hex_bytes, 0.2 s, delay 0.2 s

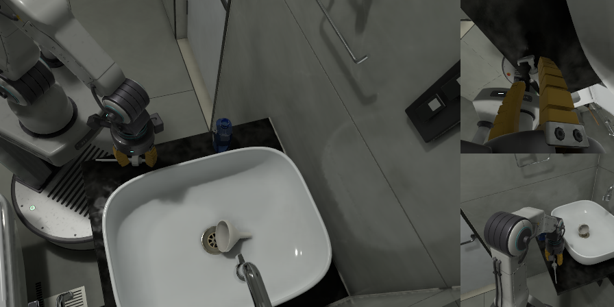R -135 749 348, -4 100 2, 5 2 -100, 48. Camera 1611, 11 89 44, 99 -13 0

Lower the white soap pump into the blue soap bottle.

80080080080080080089A
